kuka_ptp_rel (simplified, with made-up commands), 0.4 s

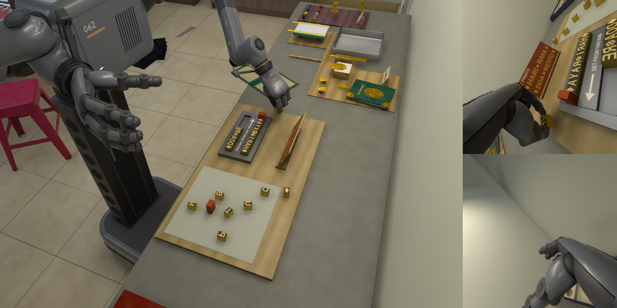R joints -38 95 63 140 -143 59 -21, 514 -278 522, 89 43 -12, 44 -90 4, 96, tips 17 -13 122, 29 106 123, 6 107 125, -18 107 121. L joints -6 86 -42 120 1 -26 59, 457 338 52, 16 18 -97, -91 42 -7, 9, tips 17 -28 124, 25 -63 125, 6 -44 71, -13 -40 63. Torso joints 713. Camera 864 -556 849, -39 56 -73, 85 53 -5

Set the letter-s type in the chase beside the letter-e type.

R: PTP_REL {A1 0.06, A2 0.25, A3 -0.03, A4 -0.06, A5 0.01, A6 0.10, A7 0.13}
L: PTP_REL {A1 1.71, A2 11.43, A3 -0.28, A4 4.35, A5 4.79, A6 11.88, A7 -5.42}
L: GRIP(0.0)
L: SET_middle({middle_x 0.0, middle_y 0.0, middle_z -1.5})
L: SET_ring({ring_x 0.0, ring_y -0.6, ring_z -1.1})
